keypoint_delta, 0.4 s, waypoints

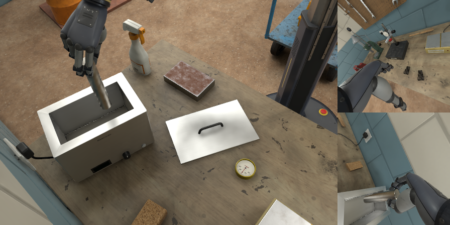R -225 465 473, -33 94 -5, -23 -13 -96, 22, tips 16 27 124, 24 64 125, 7 64 125, -10 43 56, -22 42 51. L 560 489 354, 0 100 0, -5 0 100, 96, tips 15 12 123, 21 -106 124, 4 -106 125, -13 -107 122, -28 -104 102. Camera 827, -8 81 58, 100 9 0

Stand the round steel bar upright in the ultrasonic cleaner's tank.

R449555506498497493500501523t502531487i497484494m499484493r500500500l501500500 L501500501500500499500500499
